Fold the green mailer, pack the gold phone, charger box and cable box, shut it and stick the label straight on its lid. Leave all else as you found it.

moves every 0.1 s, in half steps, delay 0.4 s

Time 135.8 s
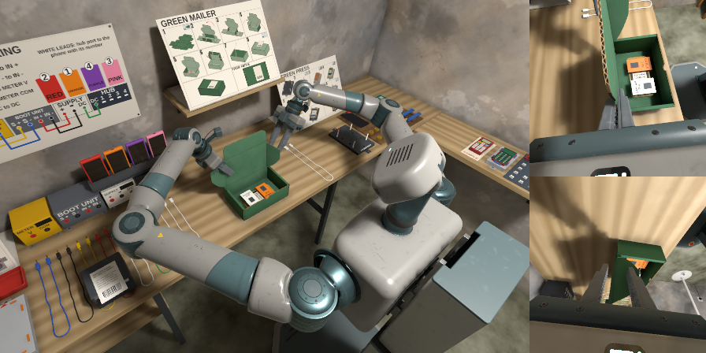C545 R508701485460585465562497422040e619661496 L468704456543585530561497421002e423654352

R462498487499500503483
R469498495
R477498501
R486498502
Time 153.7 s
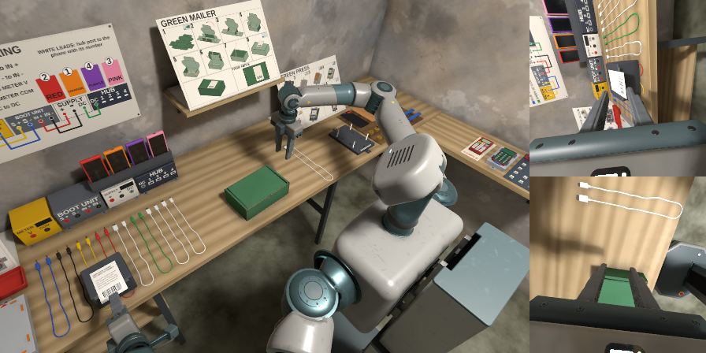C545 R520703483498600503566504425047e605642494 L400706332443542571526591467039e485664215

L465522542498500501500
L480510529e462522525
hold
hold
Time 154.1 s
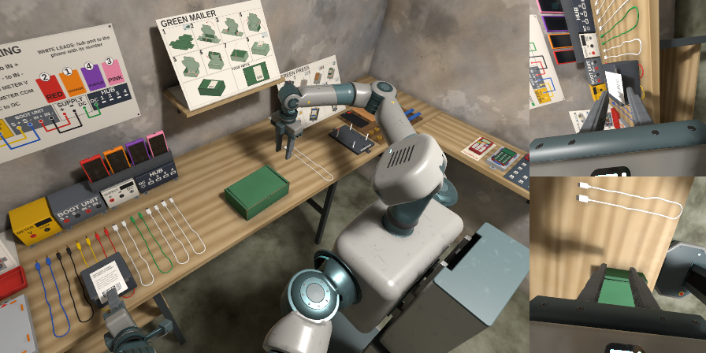C545 R520703483498600503566504425047e605642494 L394713339444542572526591467039e477669218

hold
L502496499500500500461
L502496499
hold
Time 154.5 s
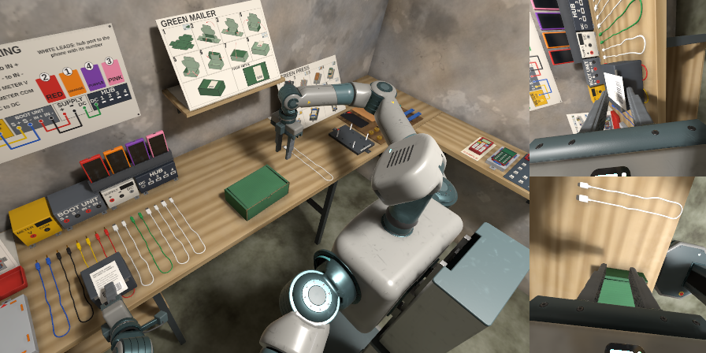C545 R520703483498600503566504425047e605642494 L390715344444542571526591466039e470673223

hold
hold
L503498497
L505494496
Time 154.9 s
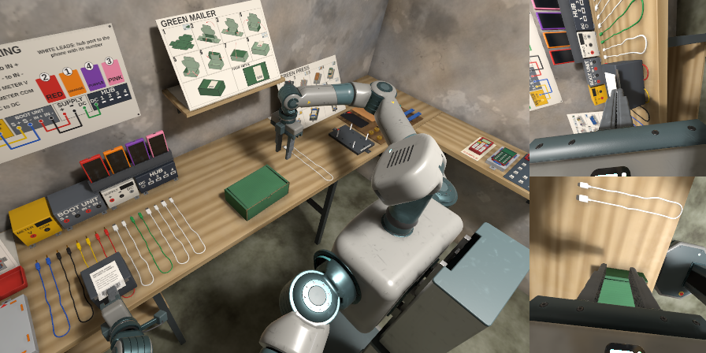C545 R520703483498600503566504425047e605642494 L390715344444542571526591467000e470673223

L508480493
L513464488
L515446483
L520432483
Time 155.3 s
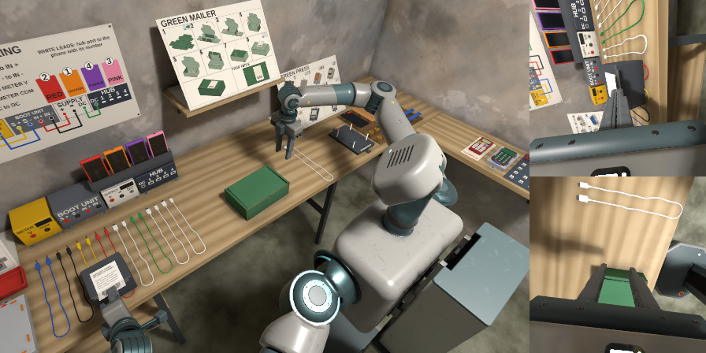C545 R520703483498600503566504425047e605642494 L390715344444542572526591467000e470673223

L534416494506500505500e527482485
L551410509509500508500e533510483
L564428545e505546503
L563456581506498505500e457552530
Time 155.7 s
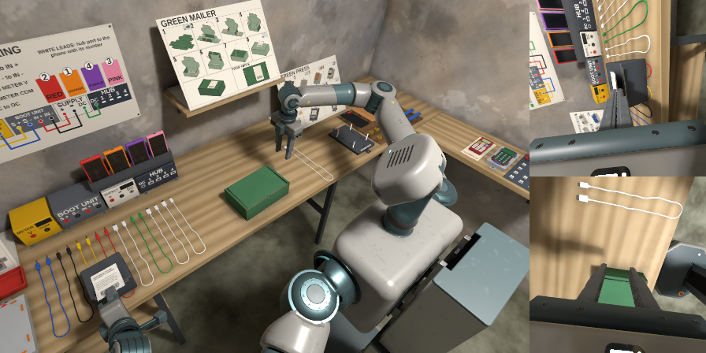C545 R520703483498600503566504425047e605642494 L391709342444542571526591467000e472670221

L540478613e406546561
L517488633
L505492641
L507492642501498502500
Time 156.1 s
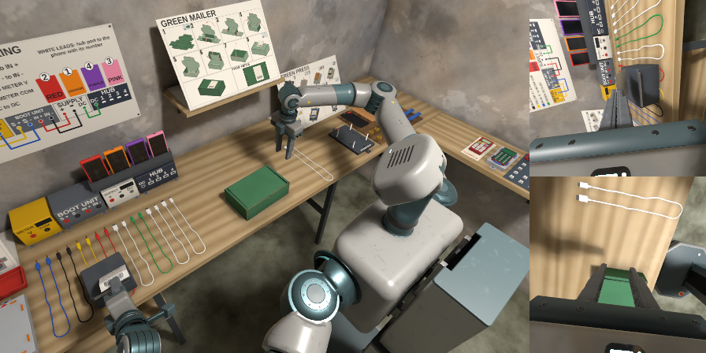C545 R520703483498600503566504425047e605642494 L399697345443539573524592470000e476669219

L518492641
L528492642
L538494641503500501500e372402664
L548496638e389414680
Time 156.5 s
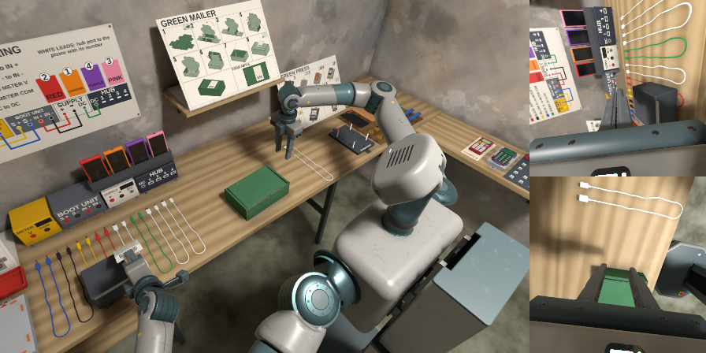C545 R519703483498600503566503425047e605642494 L402695366442538572524593471000e458674231

L559496634
L569496631
L580498626500500500500
L586496620501498502500e453458708
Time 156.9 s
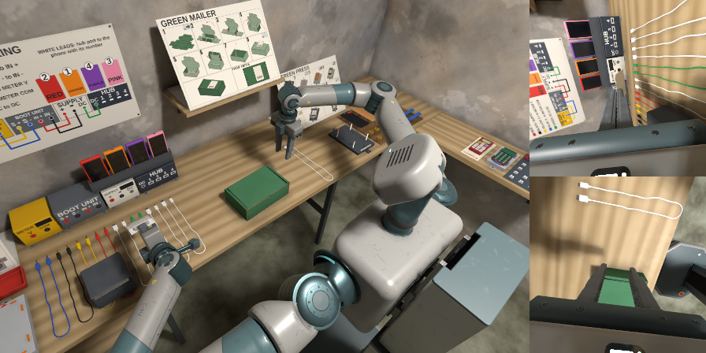C545 R520703483498600503566504425047e605642494 L406695389441537572523593471000e435660254

L596496612e467464708
L603496606e484470707
L611496597e499478702
L616496589e515484699
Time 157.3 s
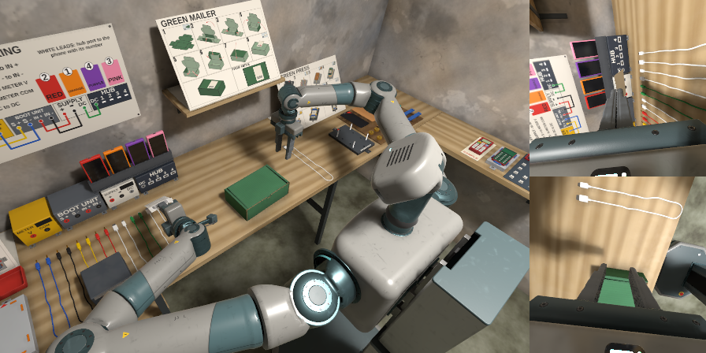C545 R520703483498600503566504425047e605641494 L416695410441536572523593472000e421650283

L622496581e528492693
L628496573e544492692
L633496563500498500500e559488691
L638496553e569492684
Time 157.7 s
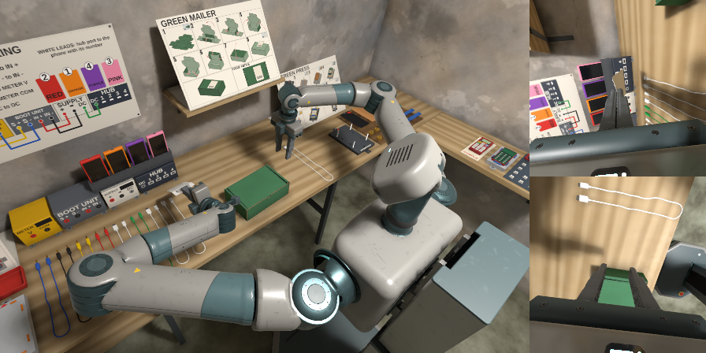C545 R520703483498600503566504425047e605641494 L433694427440536572523593472000e417644316

L641496541e583502677
L642496532e592506666
L645496519503498501500e608496663
L645496513e639450660
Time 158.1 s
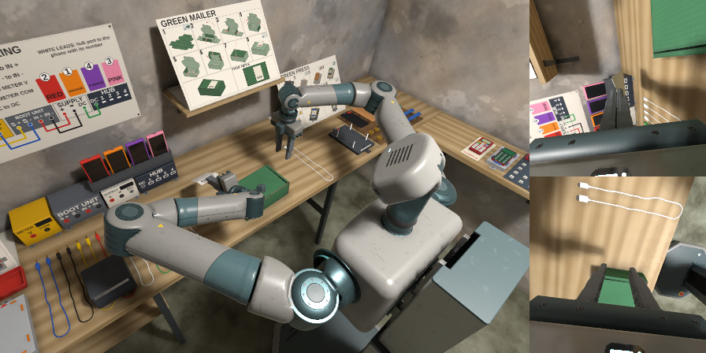C545 R520703483498600503566503425047e605642494 L453694439440536572523593472000e423642348

L640494519e657420645
L629498528501498502500e661414625
L605522540e653432600
L580546546e639454580
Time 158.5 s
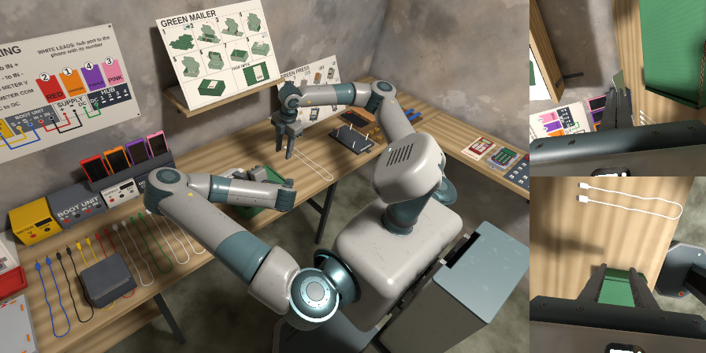C545 R520703484498600503566503425047e605641494 L476694445439536571523593473000e437642376

L547546535e595472549
hold
hold
hold
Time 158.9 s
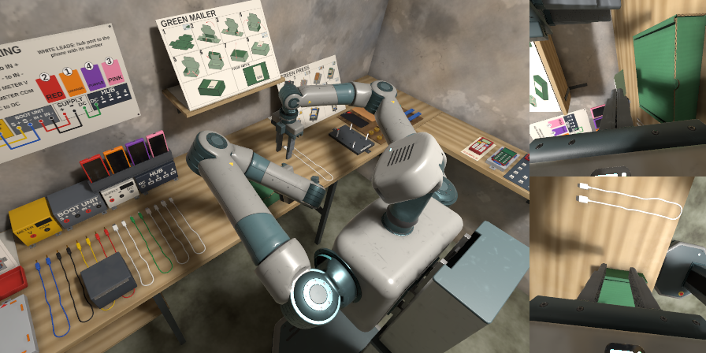C545 R520703484498600503566504425047e605641494 L497695450438534571522594474000e463630398

hold
hold
hold
hold
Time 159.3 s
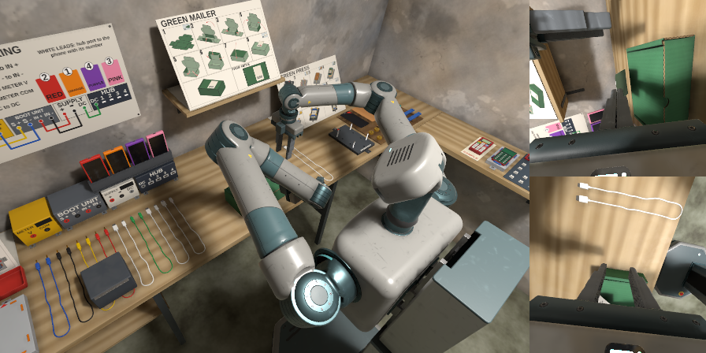C545 R520703484498600503566503425047e605642494 L501700454438534571522594474000e475626405

L498498494
hold
hold
hold
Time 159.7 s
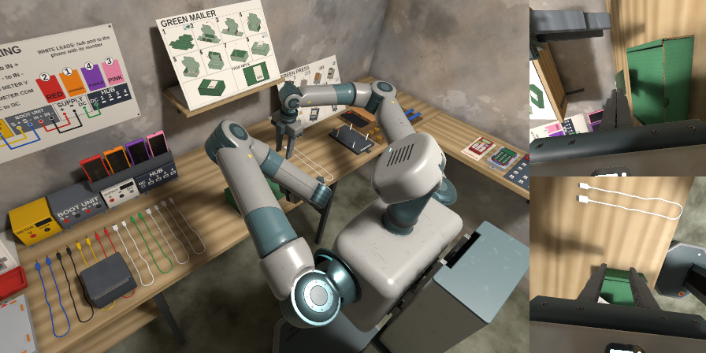C545 R520703484498600503566504425047e605642494 L501700454438535571523594474000e475626405

hold
L504508492e519496507
L509518489502500499500e534492514
L511526488e537498518
R496500493 L507528489
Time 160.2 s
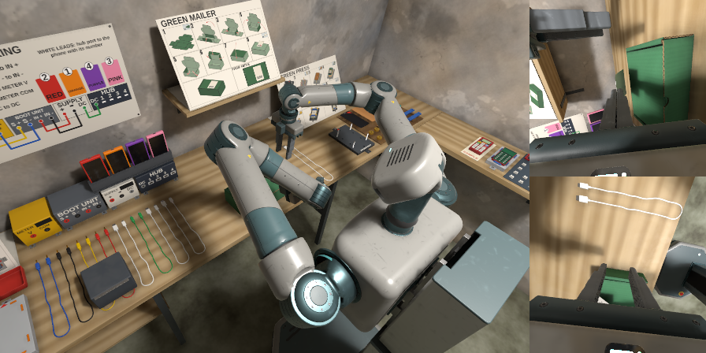C545 R520703484498600503566504425047e605642494 L501700453438535571523594474000e475626404

R468506464 L504528492
R436512432e427498488 L502526493500500500500
R412520406 L503526491
R402526397 L505526488
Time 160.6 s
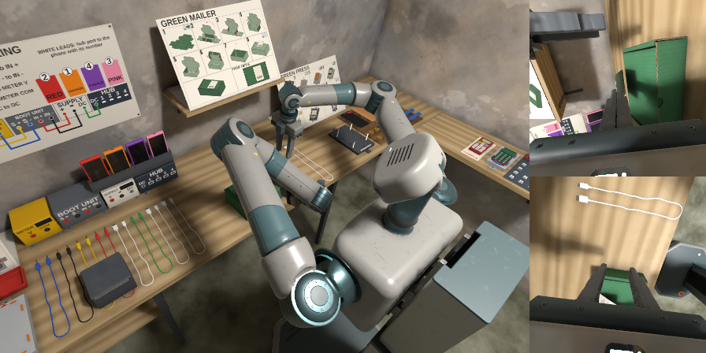C545 R520703484498600503566504425047e605641494 L502703452439534571522594474000e479625406

R401538399 L508526487
R408548408 L511528488
R433542435 L510528491
R465526463 L506524492
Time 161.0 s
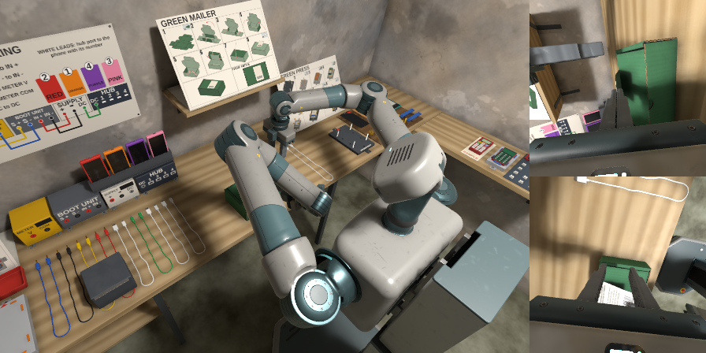C545 R510705474498600503566503425047e596641493 L502708451439534571522594474000e481628408

R487524485 L504516492
R498532494 L503506495500500500510
R501536496 L501502497
R499532498 L501500496
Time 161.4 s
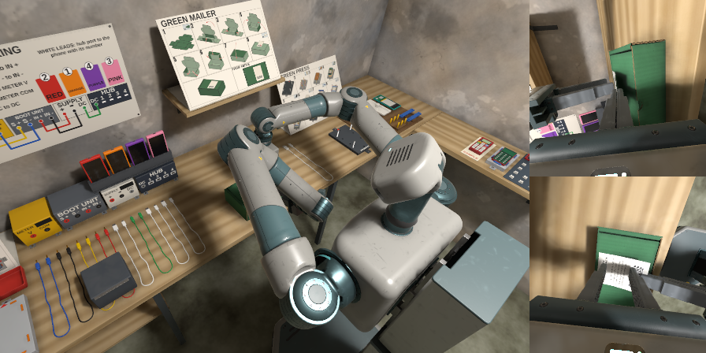C545 R496712460498600503566503425047e578644488 L504713450439534571523594474000e483633411

R499520498 L510494486
R501506497 L524486469e528490508
R503490495 L538472454e554468512
R507474489 L539462446e571444511
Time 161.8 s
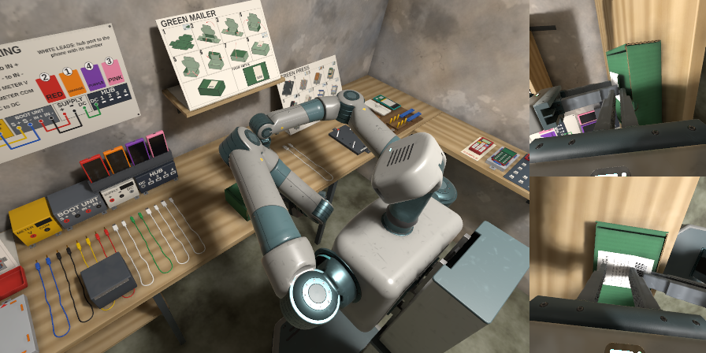C545 R496717459498600503566503425047e577647487 L504714449439534571522594474010e483636411

R520470477 L510456444489498493500e515420483
R531478465 L472450446480498483505e453390444
R527498466 L441448452471498476500e389376403
R516514476 L426446458468498472518e359378373
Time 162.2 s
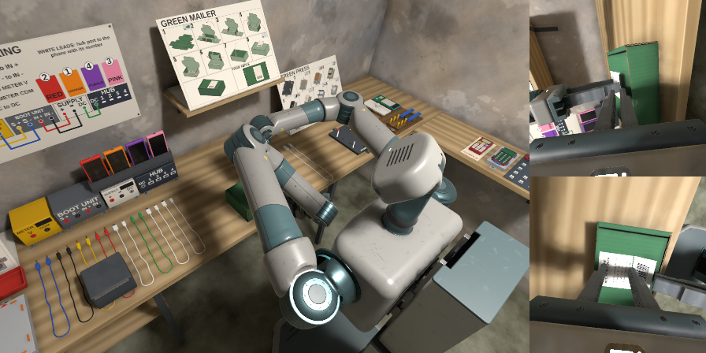C545 R496718459498600503566503425047e577648487 L508712445439534571523594474010e487634412

R507524487 L425446461468500470500e345394350
R505526494 L426444458468500470513
R503518497 L427444448469500470500
R501504497 L433446440470500472513
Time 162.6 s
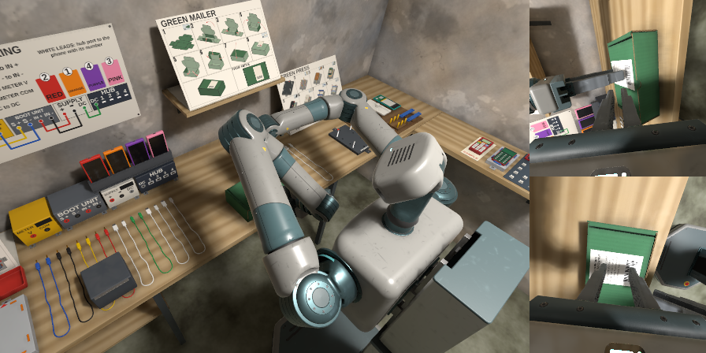C545 R500715455497600503566504425047e578646488 L504705437442547566531588464027e485619406

R501480497 L453460452479500479500
R502452499 L474478472488500489506
R511418509e515452500 L493492490496500495500
R528398521e530442503
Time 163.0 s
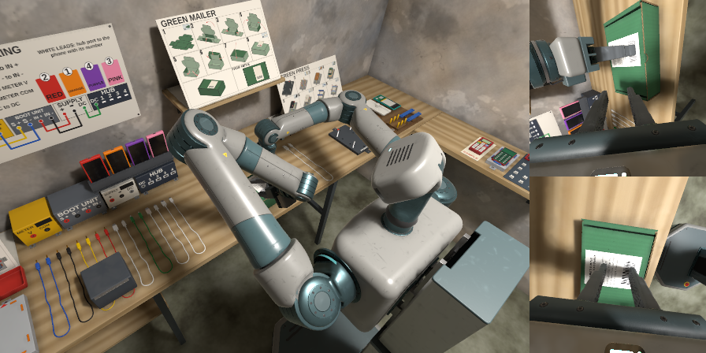C545 R500719454498600503566504425047e579648488 L491696430451567556544574449053e461602381

R548400537e556442510 L502498499500500500500
R566414550500500500504
R583432562 L501498497
R593446569499500498507
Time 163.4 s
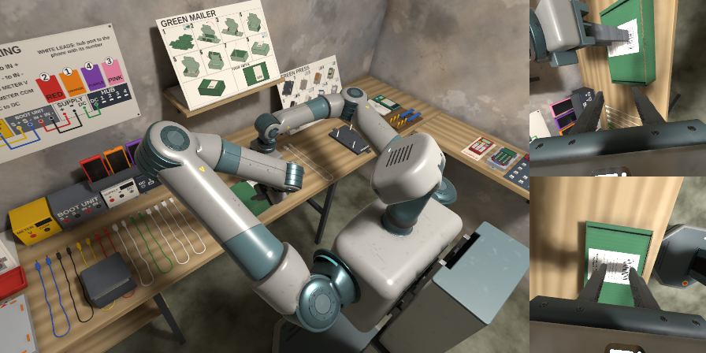C545 R501711455498600503566504425047e579645488 L487692425456574551549567444060e450598364

R597454574
R594460571500500500504
R568470550500500500500
R538482528
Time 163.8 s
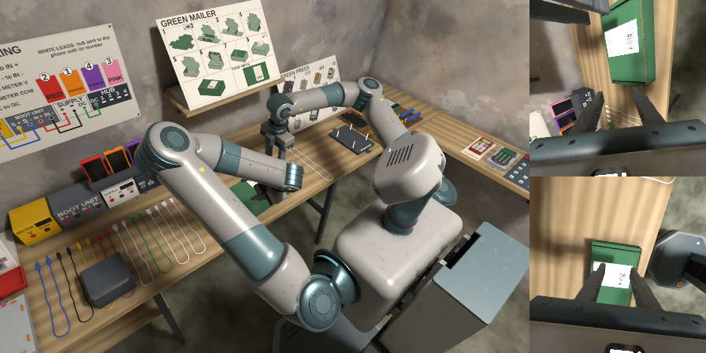C545 R511698463497600503566504425055e591636490 L487692425456574551549567444060e449598364

hold
hold
hold
hold
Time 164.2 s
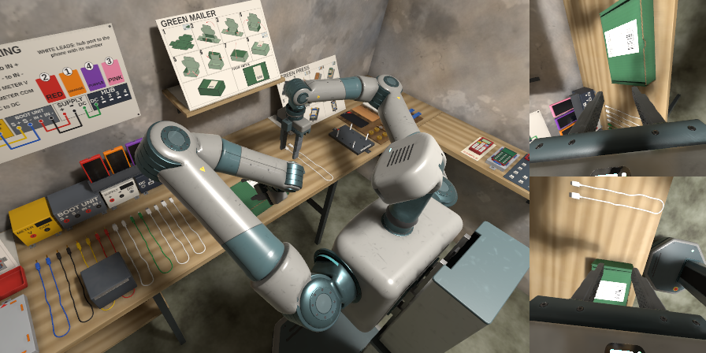C545 R525692474497600502566504425058e608635493 L487692425456574550549567444060e449598364

hold
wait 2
R497498497
R496498495
hold
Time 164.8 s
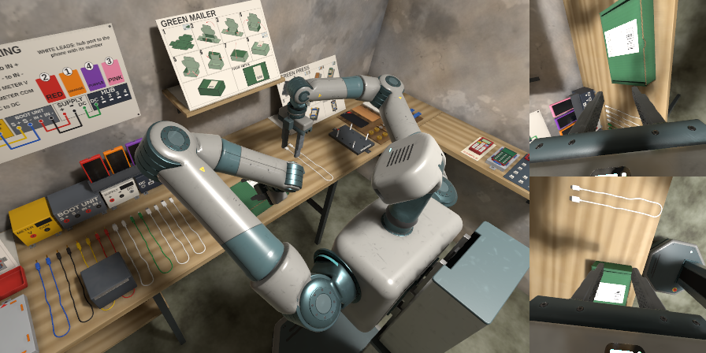C545 R526691475497600502566504425058e609635493 L487692425456574550549567444060e449598364

hold
hold
hold
hold
hold
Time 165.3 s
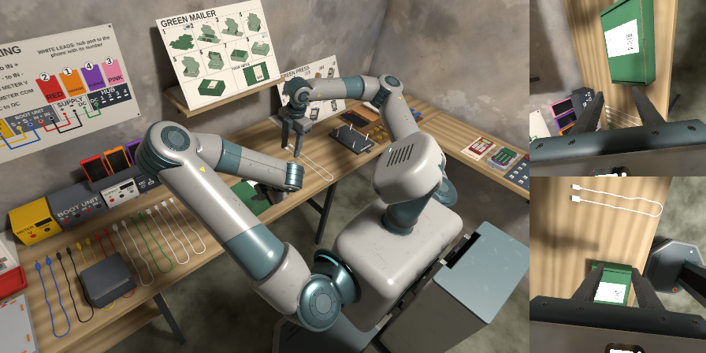C545 R525691474498600502566503425058e609635493 L487692425456574550549567444060e449598364

hold
hold
hold
hold
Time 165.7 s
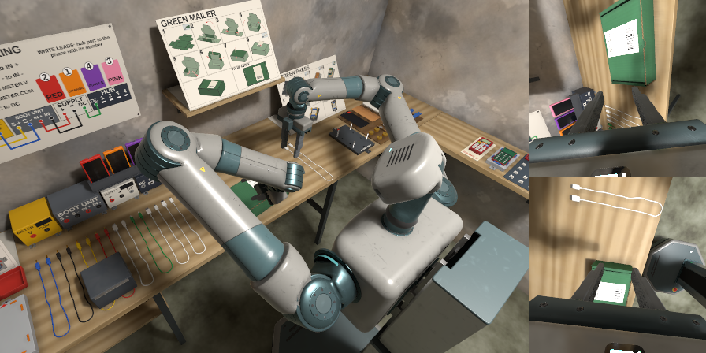C545 R525691474497600502566504425058e609635493 L487692425456574550549567444060e449598364

hold
hold
hold
hold
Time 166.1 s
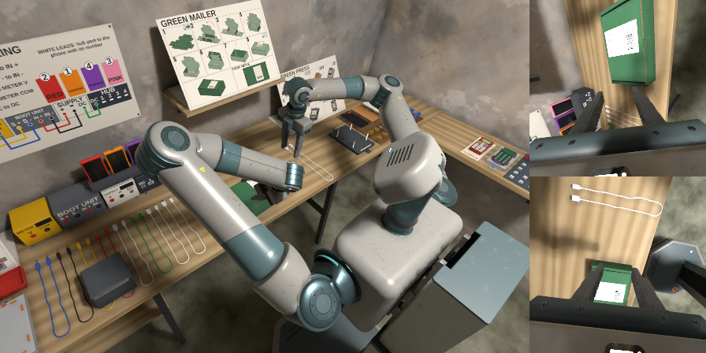C545 R525691474497600502566504425058e609635493 L487692425456574550549567444060e449598364

done
